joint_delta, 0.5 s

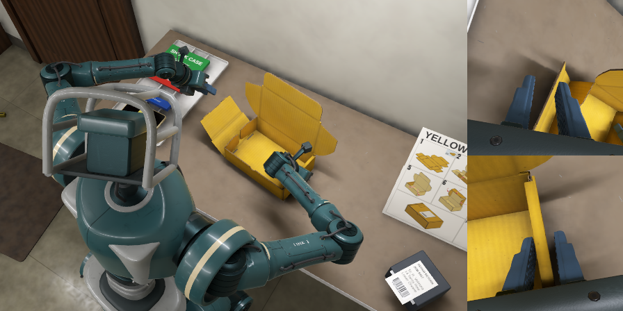R joints 66 30 -94 98 32 -76 -102, 523 -121 34, 54 -11 -83, -1 -99 13, 22. L joints 61 66 -70 110 68 -53 -115, 521 266 149, 51 -27 -82, 22 -87 43, 24. Torso joints 383. Base. Camera -171 -498 1366, 39 37 -84, 65 -76 -4

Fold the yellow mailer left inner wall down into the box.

R493496494499479500515500 L476540498479559600303500 B500500500
